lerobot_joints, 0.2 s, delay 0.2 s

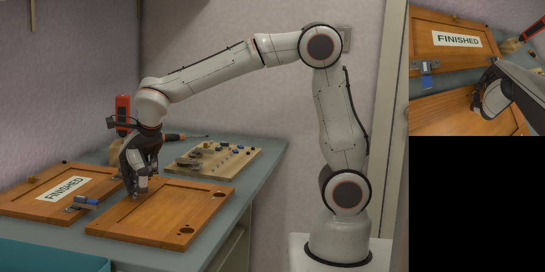R joints 0 8 107 -41 63 53, 591 -41 822, -13 21 -97, 52 -82 -25, 0, tips 24 52 154, 26 81 157, 9 63 96, -14 58 86, -31 57 78. Torso joints 317. Camera 273 1383 1391, 10 -96 -26, -99 -11 3
{"j1.pos": -0.4, "j2.pos": 8.3, "j3.pos": 107.4, "j4.pos": -41.0, "j5.pos": 63.3, "j6.pos": 53.4, "grip.pos": 0, "thumb_x.pos": 24.3, "thumb_y.pos": 51.9, "thumb_z.pos": 154.5, "index_x.pos": 26.1, "index_y.pos": 80.5, "index_z.pos": 156.7, "middle_x.pos": 8.7, "middle_y.pos": 62.5, "middle_z.pos": 96.4, "ring_x.pos": -14.5, "ring_y.pos": 58.3, "ring_z.pos": 86.3, "little_x.pos": -30.5, "little_y.pos": 57.3, "little_z.pos": 78.4, "t1.pos": 317.1}

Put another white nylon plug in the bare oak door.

{"j1.pos": -0.4, "j2.pos": 8.3, "j3.pos": 107.5, "j4.pos": -41.0, "j5.pos": 63.3, "j6.pos": 53.5, "grip.pos": 2, "thumb_x.pos": 24.3, "thumb_y.pos": 48.6, "thumb_z.pos": 154.4, "index_x.pos": 25.2, "index_y.pos": 84.8, "index_z.pos": 156.6, "middle_x.pos": 8.7, "middle_y.pos": 61.1, "middle_z.pos": 103.7, "ring_x.pos": -14.4, "ring_y.pos": 56.6, "ring_z.pos": 91.4, "little_x.pos": -30.5, "little_y.pos": 56.9, "little_z.pos": 81.1, "t1.pos": 317.0}
